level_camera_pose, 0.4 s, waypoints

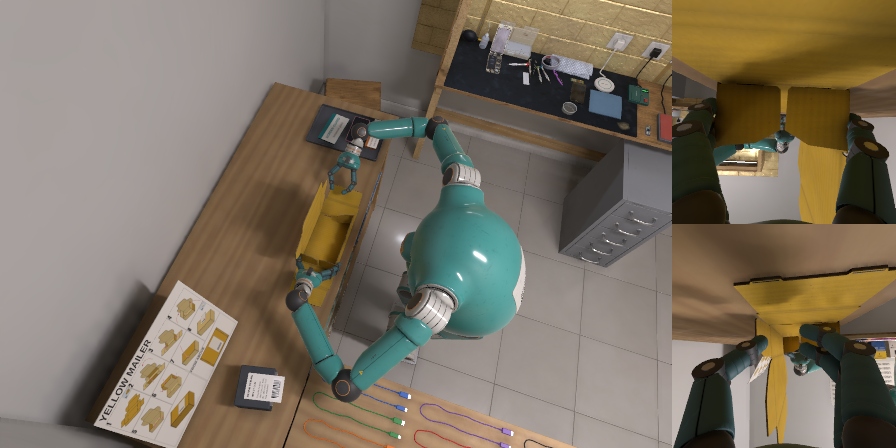R 67 1461 935, -34 56 -76, 92 1 -40, 34, tips 0 -27 145, 12 25 146, -12 25 146. L -9 1470 628, 27 52 81, -95 0 32, 126, tips 0 76 145, 12 -77 145, -12 -77 144. Base. Camera 1510, 3 88 47, 100 -4 0
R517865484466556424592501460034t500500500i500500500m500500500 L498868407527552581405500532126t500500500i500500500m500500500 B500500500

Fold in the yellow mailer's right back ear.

R494867489461555427588501453034 L498868407528552581405500532122t500486505i500511504m500511504
